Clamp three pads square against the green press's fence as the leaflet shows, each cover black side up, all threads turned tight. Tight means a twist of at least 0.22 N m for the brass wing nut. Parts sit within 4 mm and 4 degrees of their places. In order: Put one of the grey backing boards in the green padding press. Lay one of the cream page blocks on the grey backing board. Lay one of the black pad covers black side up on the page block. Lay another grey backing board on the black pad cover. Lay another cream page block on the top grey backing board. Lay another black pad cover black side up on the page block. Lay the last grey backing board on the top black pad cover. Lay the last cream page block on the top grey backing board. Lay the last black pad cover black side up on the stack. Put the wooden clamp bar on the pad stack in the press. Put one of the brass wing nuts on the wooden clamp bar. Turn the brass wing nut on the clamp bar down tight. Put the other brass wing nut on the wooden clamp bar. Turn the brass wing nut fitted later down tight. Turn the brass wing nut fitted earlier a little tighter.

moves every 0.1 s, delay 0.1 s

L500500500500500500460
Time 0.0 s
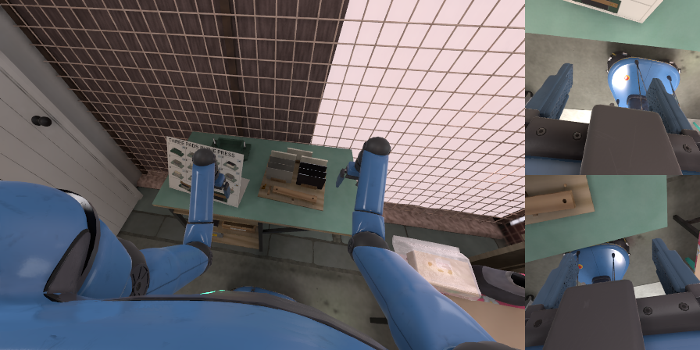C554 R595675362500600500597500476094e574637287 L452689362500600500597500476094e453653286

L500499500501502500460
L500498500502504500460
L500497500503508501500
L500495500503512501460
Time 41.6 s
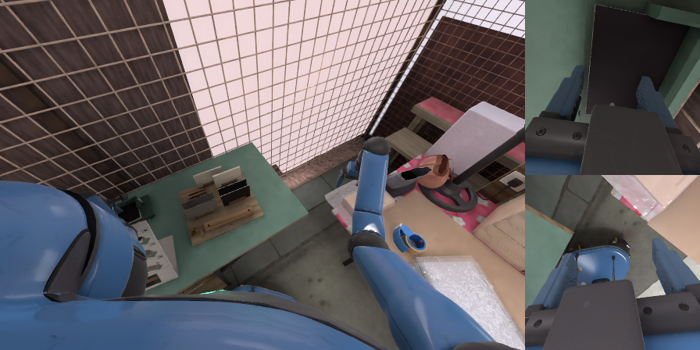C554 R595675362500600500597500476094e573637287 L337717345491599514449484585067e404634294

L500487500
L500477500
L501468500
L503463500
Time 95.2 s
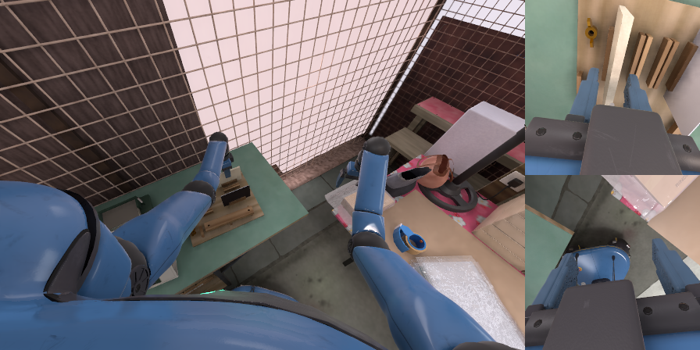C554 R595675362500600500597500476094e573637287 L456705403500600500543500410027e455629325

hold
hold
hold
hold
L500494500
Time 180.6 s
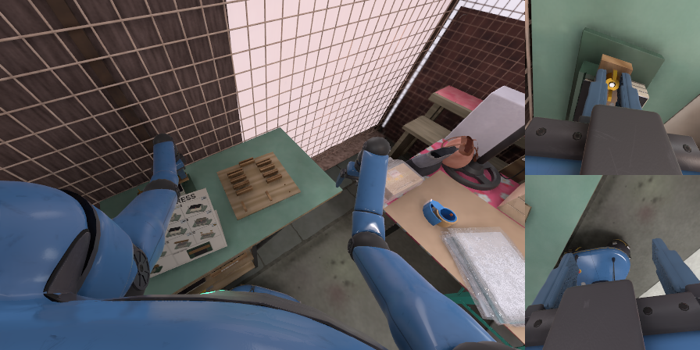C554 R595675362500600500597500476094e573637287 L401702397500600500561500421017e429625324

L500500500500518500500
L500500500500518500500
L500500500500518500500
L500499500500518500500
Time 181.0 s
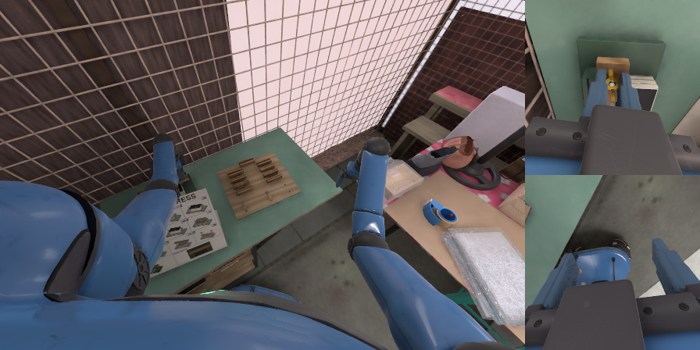C554 R595675362500600500597500476094e573637287 L401702396500600500540500408016e429625324

L500499500500518500500
L500499500500518500500
L500499500500518500500
L500499500500519500500
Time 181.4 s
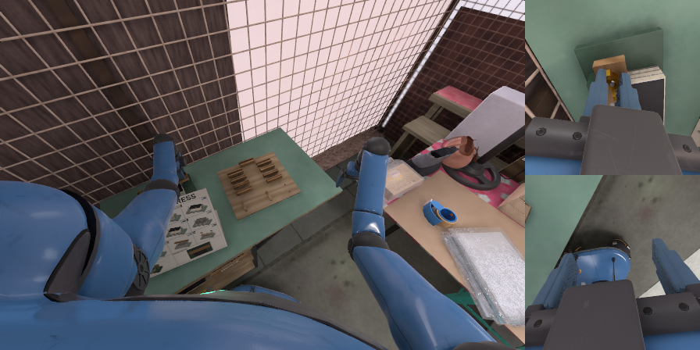C554 R595675362500600500597500476094e574637287 L401702396500600500511500401016e429625323

L500499500500519500500
L500499500500519500500
L500499500500518500500
L500499500500514500500
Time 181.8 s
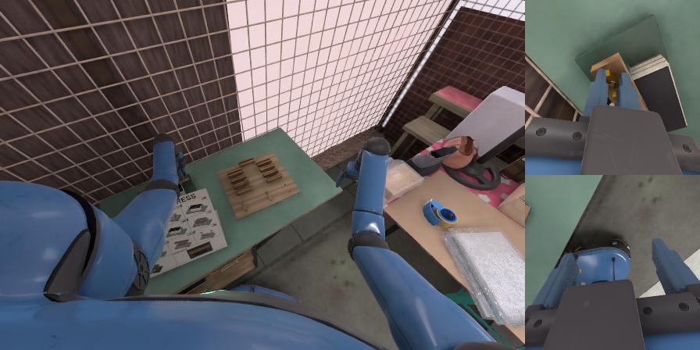C554 R595675362500600500597500476094e574637287 L401702396500600500484500401016e429625324

L500500500500497500500
hold
hold
hold
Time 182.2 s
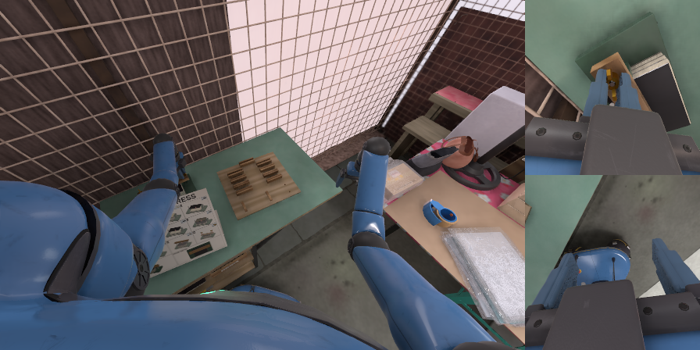C554 R595675362500600500597500476094e574637287 L401702397500600500483500401016e429625324

hold
L500500500500500500522
hold
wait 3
L500499499
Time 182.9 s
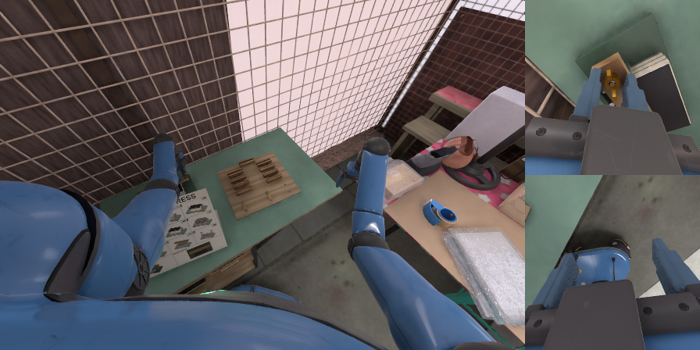C554 R595675362500600500597500476094e573637287 L401702397500600500483500401037e429625324

L500497499
L500490499
L499482499500498500500
L494481496500490500500
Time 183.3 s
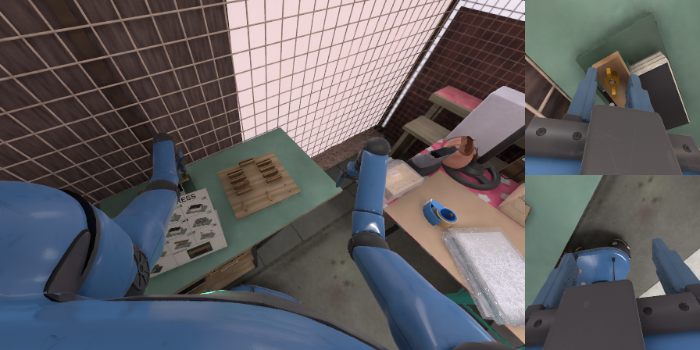C554 R595675362500600500597500476094e574637287 L401700396500600500483500401038e429626323

L488483492500481500500
L482490488500473500500
L478497486500467500500
L477500486500465500500
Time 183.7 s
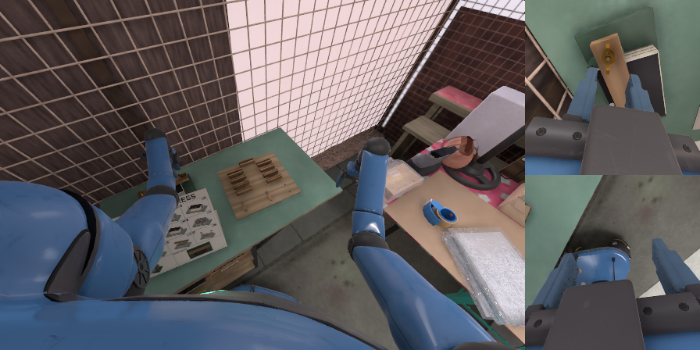C554 R595675362500600500597500476094e573637287 L396693393500600500510500401038e427629320

L477500486500464500500
L477500485500464500500
L477500485500465500500
L477500486500465500500
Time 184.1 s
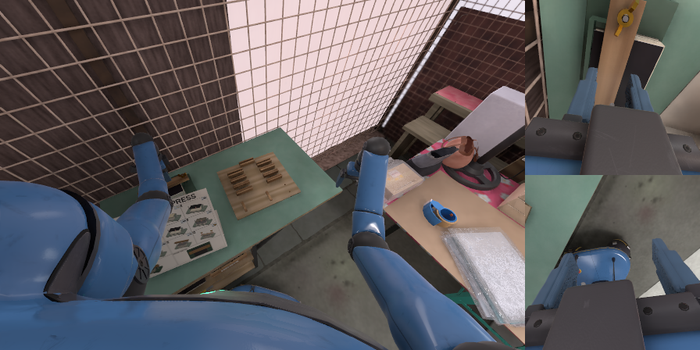C554 R595675362500600500597500476094e574637287 L386693387500600500561500421038e423630316

L477500486500464500500
L477499486500464500500
L476499485500465500500
L476499485500465500500
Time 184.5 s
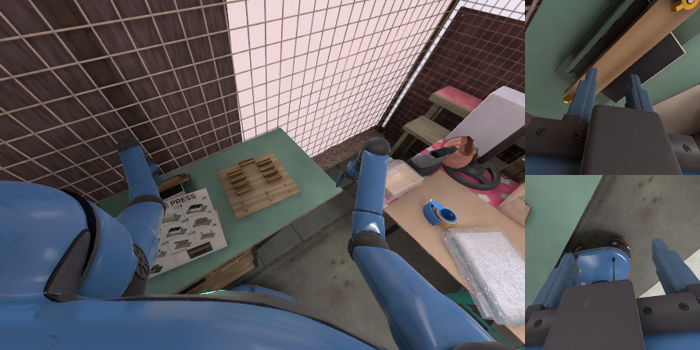C554 R595675362500600500597500476094e574637287 L376693381500600500594500465038e419630313

L477500486500464500500
L477500486500464500500
L478500486500466500500
L482504488500471500500
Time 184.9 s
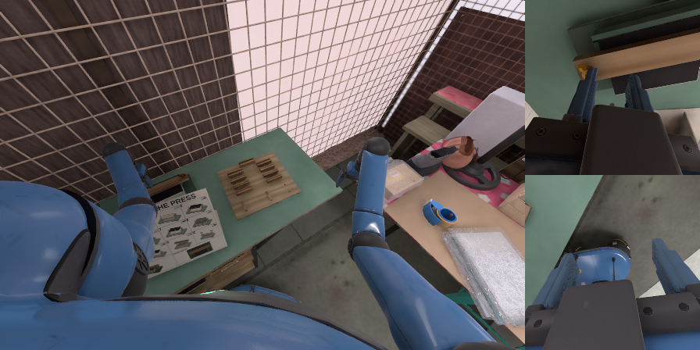C554 R595675362500600500597500476094e574637287 L366693375500600500599500512038e413630311

L486506491500478500500
L492504495500488500500
hold
hold
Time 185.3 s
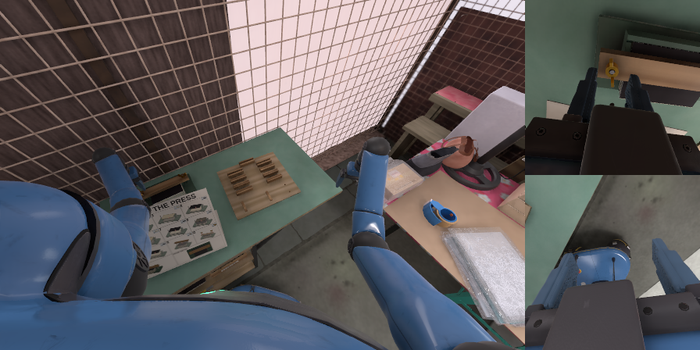C554 R595675362500600500597500476094e574637287 L359695370500600500586500551038e410628309

hold
hold
L500502500499493500500
L500506500499486500500
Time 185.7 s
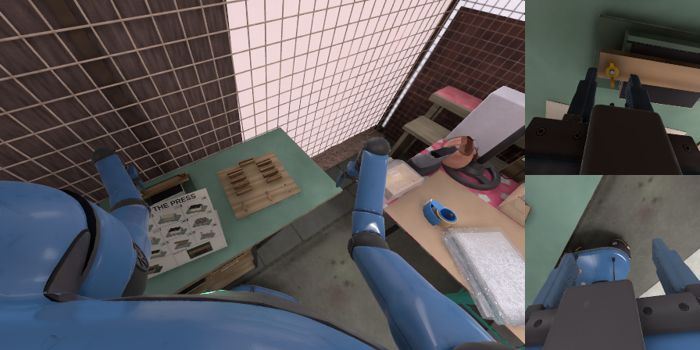C554 R595675362500600500597500476094e573637287 L359695370500600500586500551038e410628309

L500510501500486500500
L500513500500488500500
L499512500500493500500
L499509500
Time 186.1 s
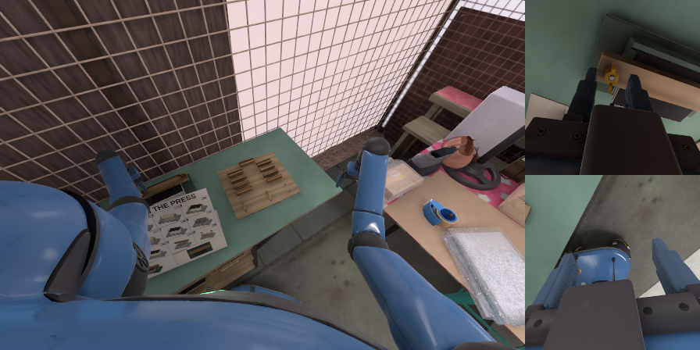C554 R595675362500600500597500476094e574637287 L359699370500600500576500565038e409627311

L500504500
hold
L500500500500500501462
hold
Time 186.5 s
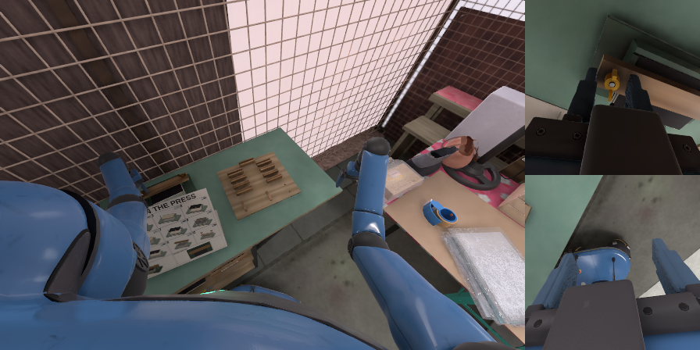C554 R595675362500600500597500476094e574637287 L359702370500600500573500568038e409626311

L500500500500500500500
hold
L500499500
hold
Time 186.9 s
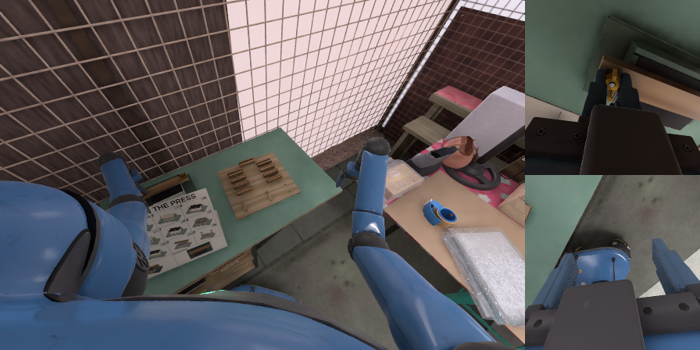C554 R595675362500600500597500476094e573637287 L358702371500600499573501568017e409626311

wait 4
L500498500
hold
hold
L500498500500521500500
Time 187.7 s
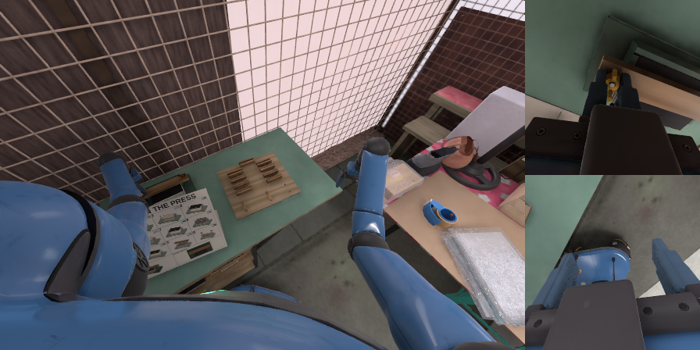C554 R595675361500600500597500476094e574637287 L359702370500600499573501568017e409626311

L500498500500542500500
L500498500500548500500
L500498500500548500500
L500498500500548500500
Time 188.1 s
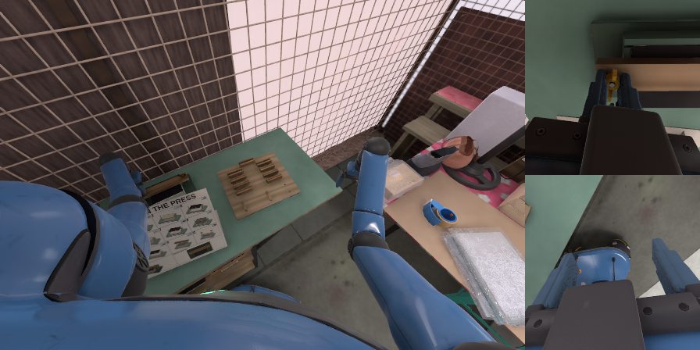C554 R595675361500600500597500476094e574637287 L359702370500600499594500534017e409626311

L500499500500547499500
L500499500500536500500
L500499499500524500500
L500499500500519500500
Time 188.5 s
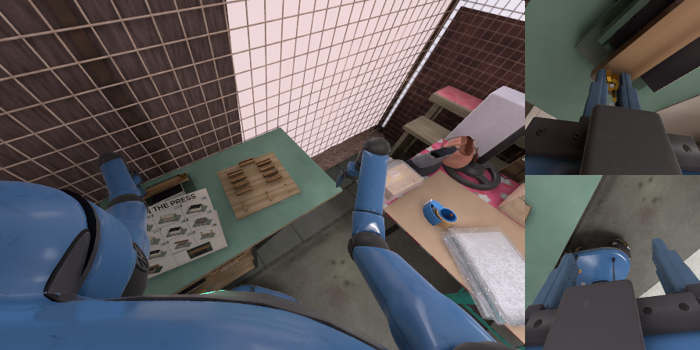C554 R595675362500600500597500476094e573637287 L358702371500600499592500461016e409626311

L500499500500518500500
L500499500500518500500
L500499500500518500500
L500499500500519500500
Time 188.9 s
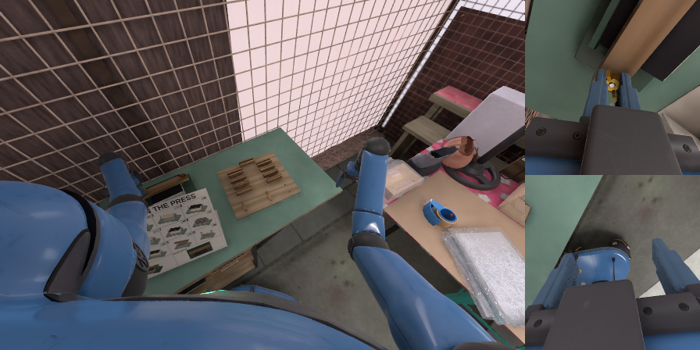C554 R595675362500600500597500476094e574637287 L359702371500600499577500436016e409626311

L500499500500519500500
L499499500500518500500
L499499500500518500500
L499499500500518500500
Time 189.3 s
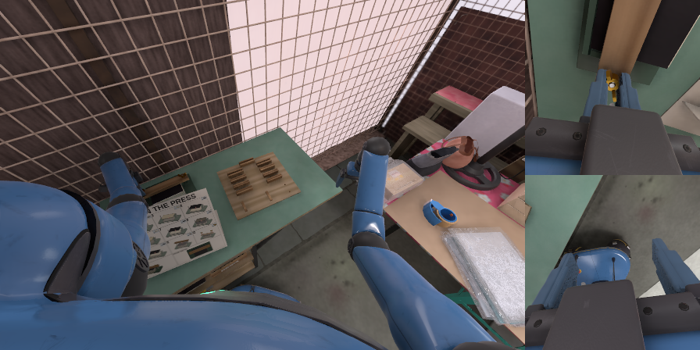C554 R595675362500600500597500476094e574637287 L359702371500600499556499417016e409626311

L500499500500518500500
L500499500501514500500
L500499500501510500500
L499499500500508500500
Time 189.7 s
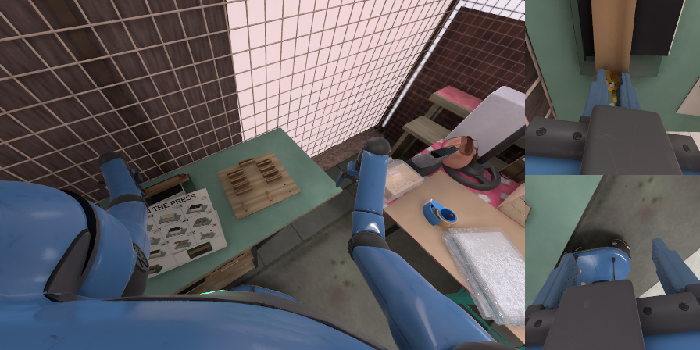C554 R595675362500600500597500476094e574637287 L359702370500600499536499407016e409626311

L499499500500507500500
L499499500500508500500
L500499500500508500500
L500500500500500500500
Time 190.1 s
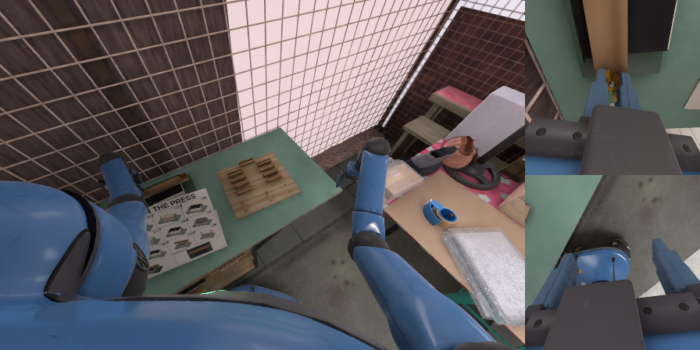C554 R595675362500600500597500476094e573637287 L358702371500600499527499404016e409626311

hold
hold
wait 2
L500500500500500500522
hold
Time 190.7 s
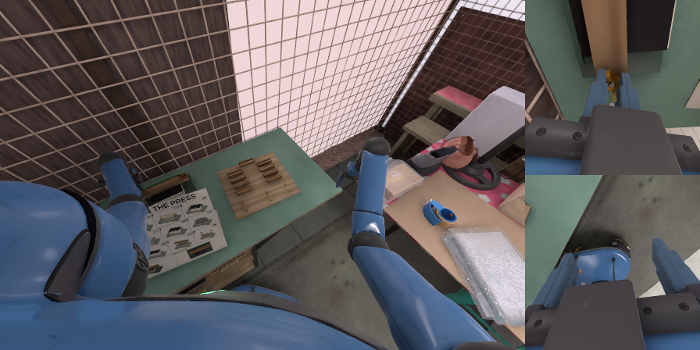C554 R595675362500600500597500476094e573637287 L358702371500600499527499404016e409626311

hold
hold
hold
hold
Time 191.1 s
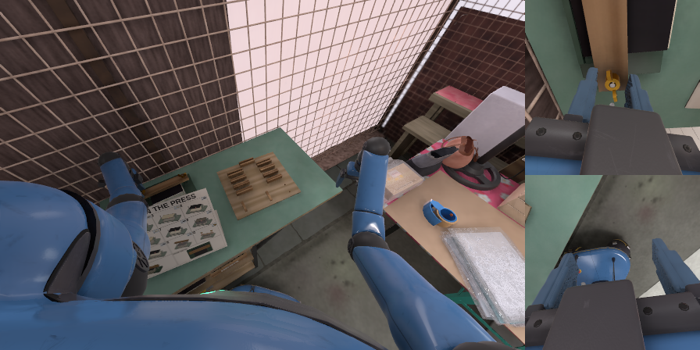C554 R595675362500600500597500476094e574637287 L359702371500600499527499404038e409626311

hold
L500496499
L500491499500500500532
L500483500
L500474500
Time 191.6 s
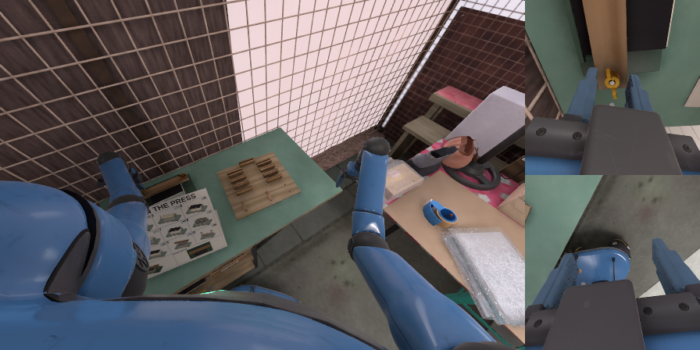C554 R595675362500600500597500476094e574637287 L359701370500600499527499404038e409627311

L500466500
L500460499
L500458499
L500460500
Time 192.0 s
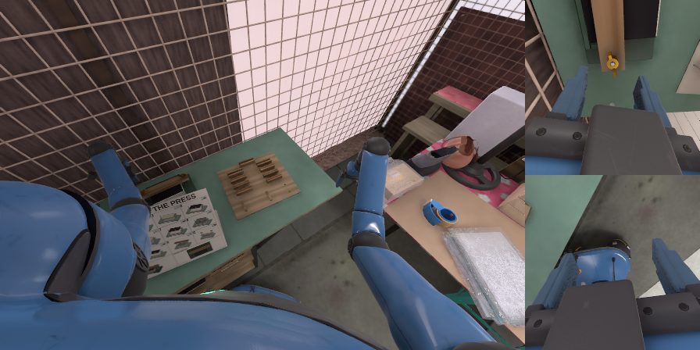C554 R595675362500600500597500476094e574637287 L358686371500600499527500404066e410628310

L500469500
L500480500
L500489500
hold
